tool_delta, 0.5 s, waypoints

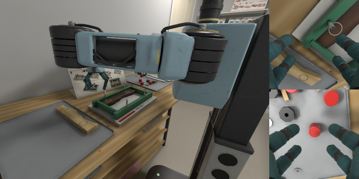R 78 278 1045, 0 100 0, -83 0 -55, 40, tips 19 -28 131, 19 28 131, -19 28 131, -19 -29 131. L -193 248 610, 1 100 0, 100 -1 9, 60, tips 19 38 131, 19 -38 131, -19 -38 131, -19 38 130. Base. Camera 376, 1 39 92, 100 -4 0

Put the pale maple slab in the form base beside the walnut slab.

R500500500500500500501t500500500i500500500m500500500r500500500 L425384532501500416500t500500500i500500500r500500500 B500500500
